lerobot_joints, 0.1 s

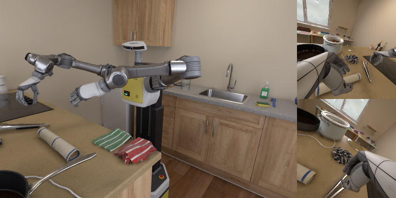R joints 95 59 -78 79 -101 67 -130, 749 -197 1075, 1 5 -100, 100 -9 1, 21, tips 15 32 134, 25 70 135, 6 69 136, -12 70 131. L joints 102 80 -91 114 118 -24 53, 652 155 1151, -13 -75 -64, -99 17 0, 34, tips 15 -26 134, 25 -76 135, 7 -76 135, -11 -76 131. Torso joints 664. Base. Camera 1096 891 1400, -77 -58 -28, -61 79 4
{"right_j1.pos": 94.9, "right_j2.pos": 59.3, "right_j3.pos": -78.4, "right_j4.pos": 78.8, "right_j5.pos": -101.5, "right_j6.pos": 66.6, "right_j7.pos": -130.0, "right_grip.pos": 21, "right_thumb_x.pos": 15.5, "right_thumb_y.pos": 31.9, "right_thumb_z.pos": 134.2, "right_index_x.pos": 24.7, "right_index_y.pos": 69.6, "right_index_z.pos": 135.4, "right_middle_x.pos": 6.4, "right_middle_y.pos": 69.5, "right_middle_z.pos": 135.6, "right_ring_x.pos": -11.5, "right_ring_y.pos": 70.0, "right_ring_z.pos": 131.4, "left_j1.pos": 101.8, "left_j2.pos": 80.3, "left_j3.pos": -91.1, "left_j4.pos": 113.6, "left_j5.pos": 118.2, "left_j6.pos": -24.2, "left_j7.pos": 52.9, "left_grip.pos": 33, "left_thumb_x.pos": 14.5, "left_thumb_y.pos": -25.6, "left_thumb_z.pos": 133.7, "left_index_x.pos": 24.9, "left_index_y.pos": -76.0, "left_index_z.pos": 135.3, "left_middle_x.pos": 6.7, "left_middle_y.pos": -75.8, "left_middle_z.pos": 135.0, "left_ring_x.pos": -11.3, "left_ring_y.pos": -76.5, "left_ring_z.pos": 131.4, "t1.pos": 663.9, "forward.pos": 0.0, "left.pos": 0.0, "turn_left.pos": 0.0}

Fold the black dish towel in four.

{"right_j1.pos": 95.0, "right_j2.pos": 59.4, "right_j3.pos": -78.4, "right_j4.pos": 79.1, "right_j5.pos": -101.5, "right_j6.pos": 66.7, "right_j7.pos": -129.8, "right_grip.pos": 21, "right_thumb_x.pos": 15.7, "right_thumb_y.pos": 31.1, "right_thumb_z.pos": 134.8, "right_index_x.pos": 24.4, "right_index_y.pos": 70.3, "right_index_z.pos": 135.2, "right_middle_x.pos": 6.4, "right_middle_y.pos": 69.4, "right_middle_z.pos": 135.7, "right_ring_x.pos": -11.5, "right_ring_y.pos": 69.7, "right_ring_z.pos": 130.9, "left_j1.pos": 101.9, "left_j2.pos": 80.5, "left_j3.pos": -91.2, "left_j4.pos": 113.9, "left_j5.pos": 118.1, "left_j6.pos": -24.2, "left_j7.pos": 53.1, "left_grip.pos": 33, "left_thumb_x.pos": 14.4, "left_thumb_y.pos": -25.0, "left_thumb_z.pos": 133.9, "left_index_x.pos": 24.6, "left_index_y.pos": -76.0, "left_index_z.pos": 135.5, "left_middle_x.pos": 6.7, "left_middle_y.pos": -76.0, "left_middle_z.pos": 135.4, "left_ring_x.pos": -11.3, "left_ring_y.pos": -76.9, "left_ring_z.pos": 131.0, "t1.pos": 663.9, "forward.pos": 38.8, "left.pos": 0.0, "turn_left.pos": 0.0}
